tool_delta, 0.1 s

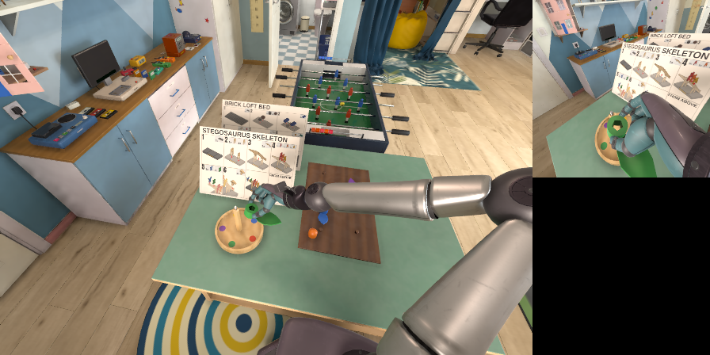R -44 597 416, -66 73 -20, -29 1 96, 22, tips 15 21 124, 16 72 125, 6 45 63, -10 42 56, -22 42 51. Base. Camera 811, 0 74 68, 100 0 0

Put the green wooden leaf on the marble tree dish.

R532519532483501518485t502523494i502477494m500500500r500500500l501499501
